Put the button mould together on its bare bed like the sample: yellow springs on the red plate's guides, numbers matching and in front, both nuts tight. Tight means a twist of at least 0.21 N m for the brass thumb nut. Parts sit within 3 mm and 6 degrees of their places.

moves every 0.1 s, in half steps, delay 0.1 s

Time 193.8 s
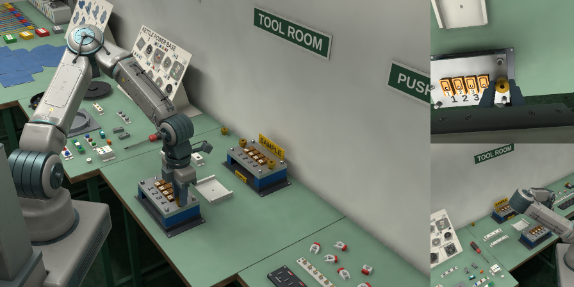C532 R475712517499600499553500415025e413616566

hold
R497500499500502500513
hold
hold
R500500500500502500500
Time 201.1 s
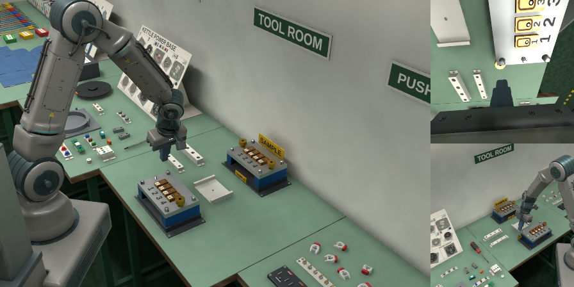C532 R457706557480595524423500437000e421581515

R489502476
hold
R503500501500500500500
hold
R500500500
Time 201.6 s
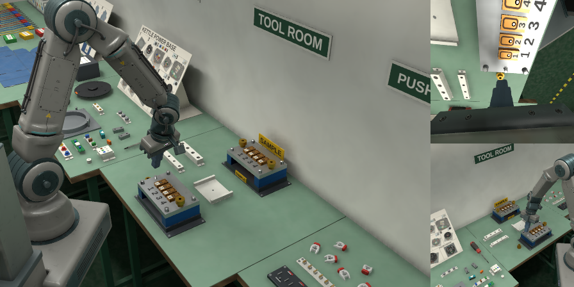C532 R455706551478595522429500430000e420580514

hold
R498500501496500498500
R496502505489502491500
R493506512480506482500
R489514515468508471500
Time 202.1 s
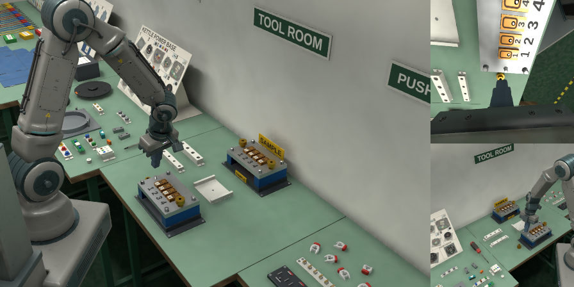C532 R454707552485598514428499431000e417580516

R485522520459508465500e450508558
R483528524454510461540e451520577
R483532524450512459540e450534597
R483532524447512458539e442552614
R483536524444512456500e430576632
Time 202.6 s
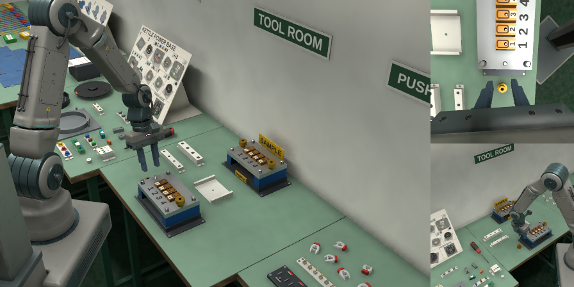C532 R449714558520594472421498438042e403587539

R479540526442512455500e420604642
R480536521455510466500e436598612
R488530511472506480500
R498518501487502492500
hold
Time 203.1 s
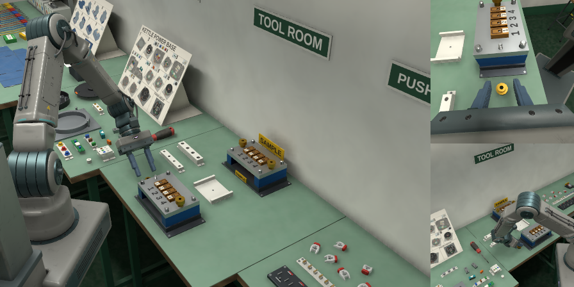C532 R446722563539570441417499444042e389607563

hold
hold
R502514499
R503528501
R504534502
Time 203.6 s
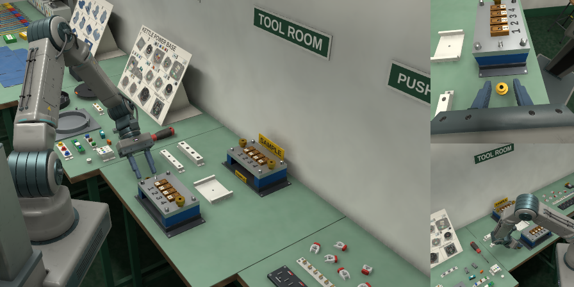C532 R446725563539570441417499444042e390610565

R503532501503502501500
R500522500
R500514500500500500500
hold
hold
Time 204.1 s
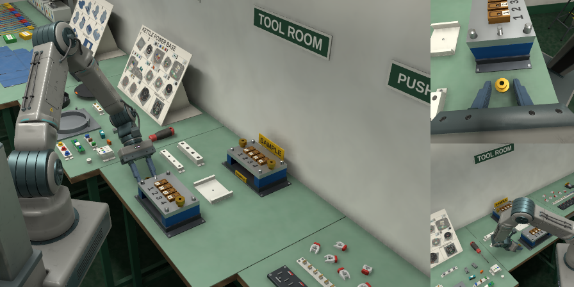C532 R447731563539571441417499445042e390613568

hold
R500500500500500500460
R500500500500500500460
R500500500500500500473
hold
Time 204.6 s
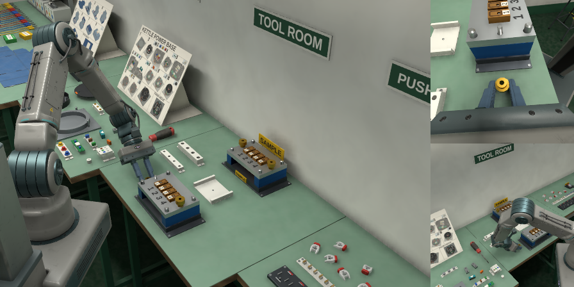C532 R447731563539571441417499445025e390613568

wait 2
R501492502506494505500
R505484507516486513500
R511484512534472528500
R514490520547462541500
R512492521546460546500e589424408
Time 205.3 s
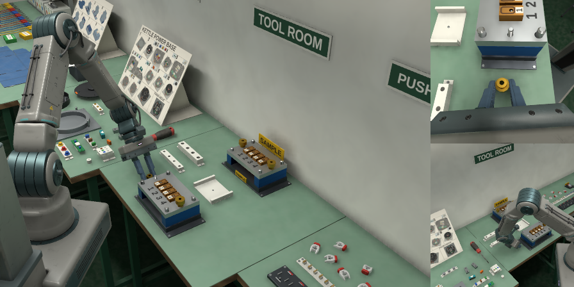C532 R448728566532588465429498430025e399600556

R507492522542460547500e599446411
R506492520535464544500e603464417
R505494514528468541500e606482425
R503496512521472539500
R502494511519472538500
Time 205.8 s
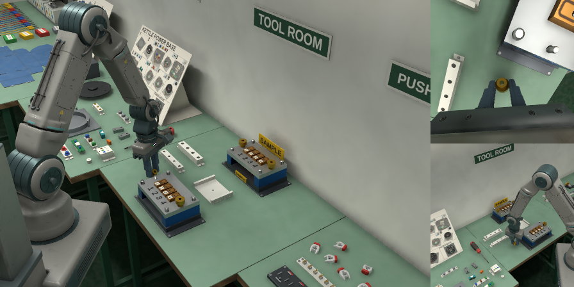C532 R450727570499600499456498410025e426591535

R501494512519470545500
R501496512518464555500
R501496509518458565500
R500496507514456570500
R502500506509460566500
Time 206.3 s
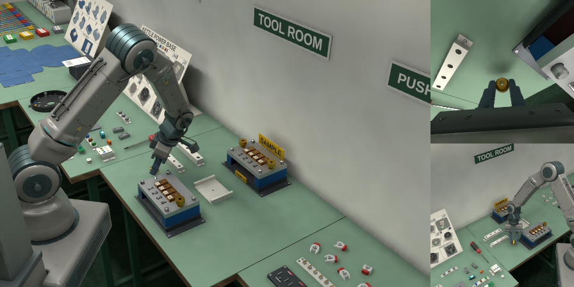C532 R450726572449586504490498400025e457606520

R502510503504470548500
R500516500500482529500
R497512499499492513500
hold
R500500500500500500500
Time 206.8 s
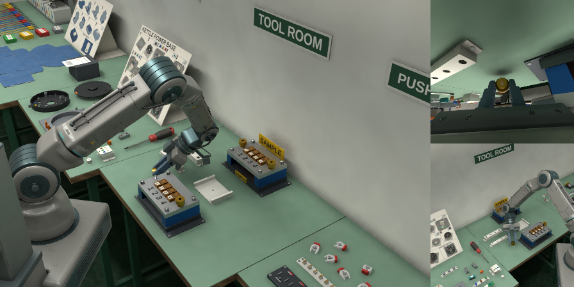C532 R450728573429570495506499400025e468622521

hold
R500500500
R500504500
R499508498
R500508500
R500508500
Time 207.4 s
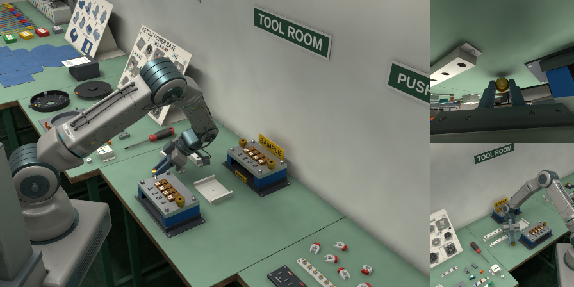C532 R450729573429570495506499400025e468622522

R500506500
R500506500501500502500
hold
R500502500500500500500
hold
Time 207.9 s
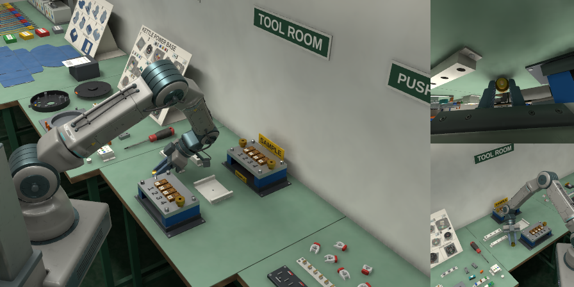C532 R450730573428570495506499400025e469624522

hold
hold
R500502500500500500514
hold
hold
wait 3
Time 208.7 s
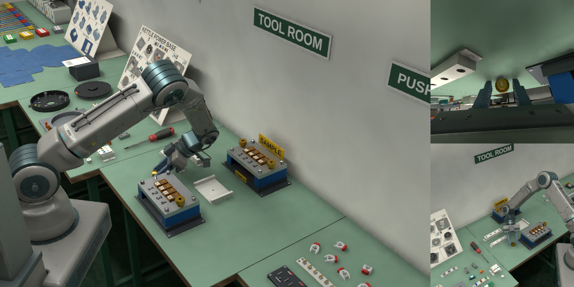C532 R450731573428570495506499400039e469624522

R500474500e486478500
R500452500499500496500e475456495
R498456501502500474500
R497476499502500450500
R499490498503500430500
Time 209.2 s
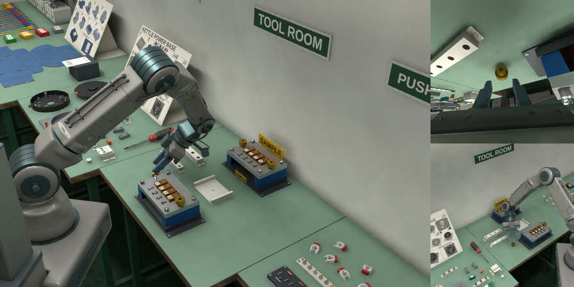C532 R450723573443582496506499400039e459609521

R502498499502500418503
R504500499504500420500
R503498501504498427500e376438538
R503498501503500437500e389460539
R503498501504500449500e401478543
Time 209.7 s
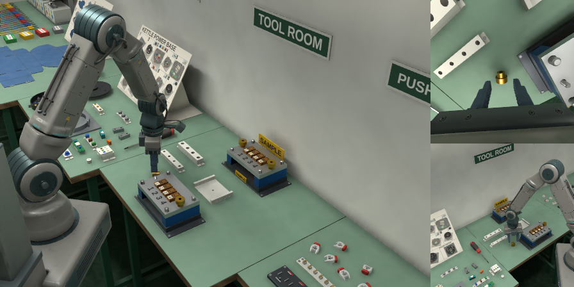C532 R451722572507600500506499400042e427589530

R503500501502500457500e408488546
R503500501502500460500
R500500500500500461500e396508557
R499498498500500461500e393516556
R503500498501502458500e391528557
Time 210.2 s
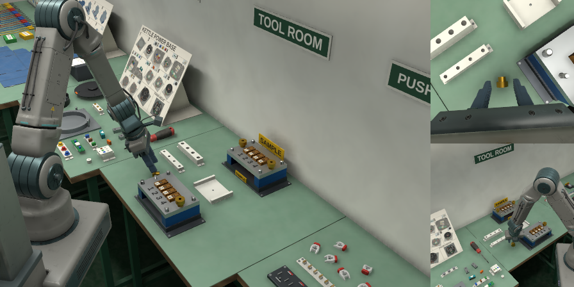C532 R451722572543590502506499400042e401589543

R502500499502502457500
R501500502502500460500
R501502502502500467500
R503504501501500477500
R500502500
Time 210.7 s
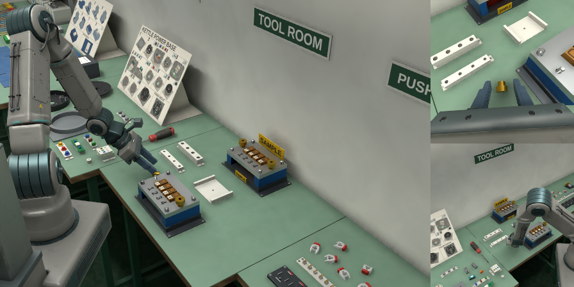C532 R452722573569572504506499400042e381598554

R500500500501500497500
R500500500
hold
R500506500
R504520502
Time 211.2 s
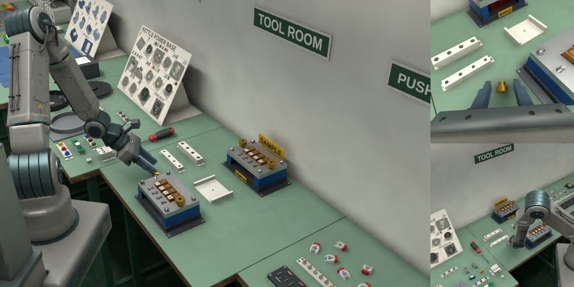C532 R451723573570571504506499400042e380599555

R503532505500502500500
R502536503
R500528500
R500518500
R500510500
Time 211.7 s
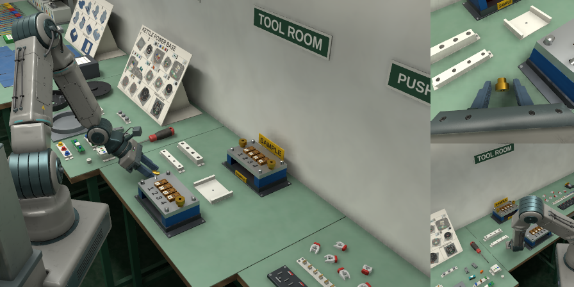C532 R452730573570571503505499400042e381606561

hold
hold
R500500500500500500460
R500500500500500500460
R500500500500500500475
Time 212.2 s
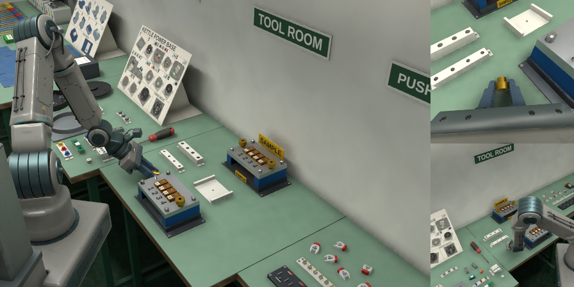C532 R452731573570571503506499400025e381606561

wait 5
R498492501500500510500
R497484499499500520500
R498486497498500528500
R496494498498500533500e550462466
R495498503499500534500e578462461
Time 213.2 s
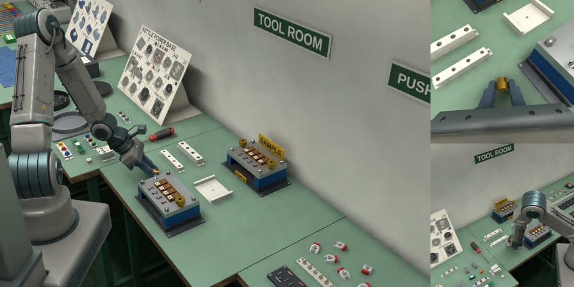C532 R451728573558581502506499400025e388599555

R497498502499500534500
R496498501499500534500
R496498501499498534500e620478438
R497498499498498536500e614488437
R497498499499500537500
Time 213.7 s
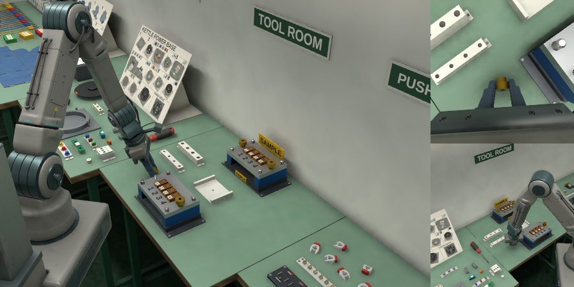C532 R450728573530596501506499400025e417592540

R494498499499500537500e597506443
R494498499499498537500
R494500499498498543500e585524454
R496500498496500561500e604546451
R494498499495500578500
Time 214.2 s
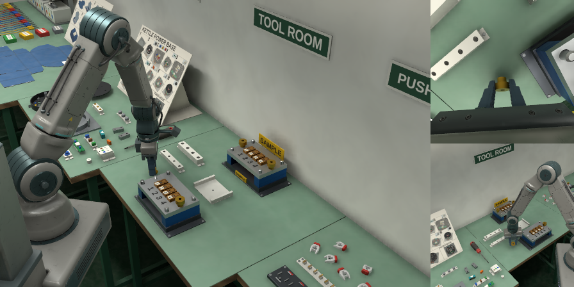C532 R449728573493600498506499400025e443597527

R498496501497500584500
R504494499499500583500
R506500498498500564500
R508508497498500540500
R503508498498498518500
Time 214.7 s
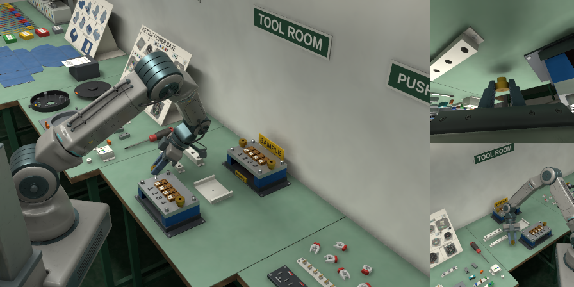C532 R450727573432574496506500400025e470622517

hold
hold
hold
hold
hold
R497502499
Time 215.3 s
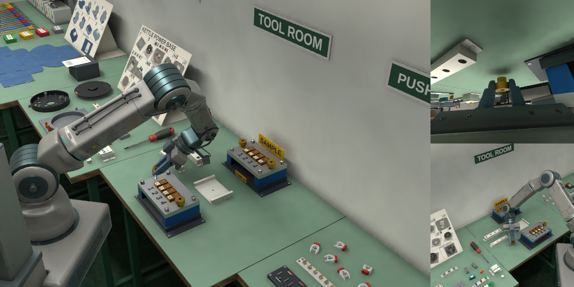C532 R450728573429570495507500400025e471624517

hold
hold
hold
R500504500
R500508500
R500510500
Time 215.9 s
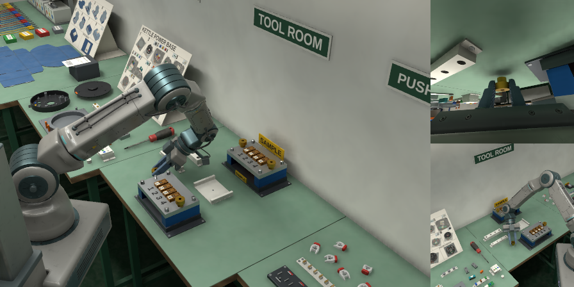C532 R450729573429570495507499400025e471625518

R500508500
R500506500
R500504500
hold
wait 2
R500502500500500500514
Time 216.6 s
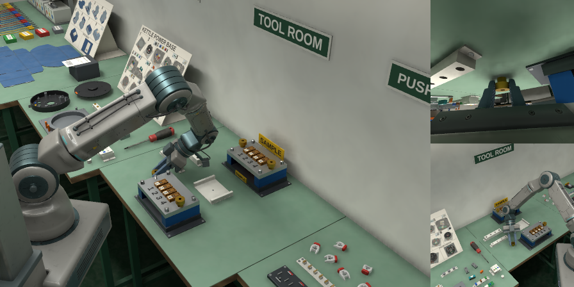C532 R450731573429570495507499400025e471626518

hold
hold
hold
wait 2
R500476500
R500456500501498497500
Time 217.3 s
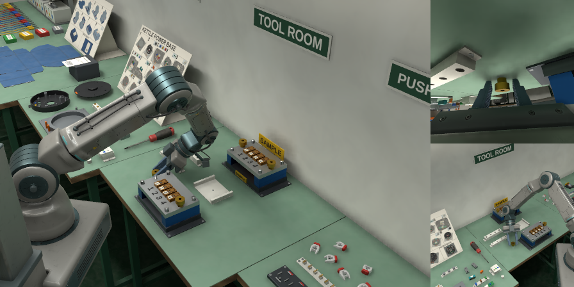C532 R450731572429570495507499400039e471625518

R499460496503480479500
R500478493506460459500
R502490496515442444500
R505496497525432437505
R504498499533432439500
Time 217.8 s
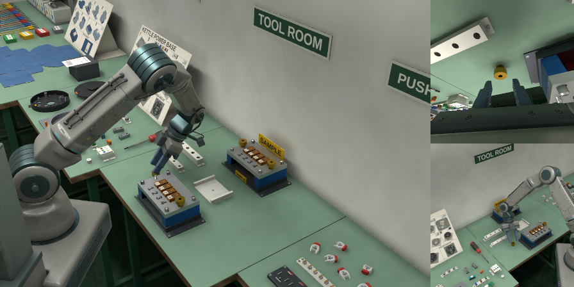C532 R450723572459590483539500408039e455606522

R503502505536438446500
R502506506528454464500
R501508504519472478500
R501506502509488489500
hold
